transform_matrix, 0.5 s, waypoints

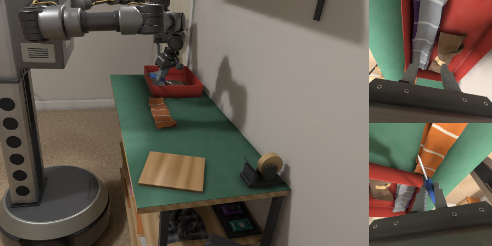R 534 -25 138, -25 31 -92, -78 -62 0, 16. L 588 255 165, 2 -30 -95, 100 5 0, 47. Base. Camera 327 -1428 608, 21 87 -44, 98 -20 8
right matrix: 0.571 -0.782 -0.250 0.534 -0.717 -0.624 0.311 -0.025 -0.399 0.002 -0.917 0.138; gripper: 0.016
left matrix: -0.047 0.999 0.019 0.588 0.952 0.050 -0.303 0.255 -0.304 0.003 -0.953 0.165; gripper: 0.047
base: 0.000 0.000 0.000

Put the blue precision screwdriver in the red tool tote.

right matrix: 0.272 -0.954 -0.126 0.539 -0.868 -0.300 0.395 0.056 -0.415 0.002 -0.910 0.132; gripper: 0.009
left matrix: -0.048 0.999 0.014 0.556 0.954 0.050 -0.296 0.213 -0.297 -0.001 -0.955 0.177; gripper: 0.044
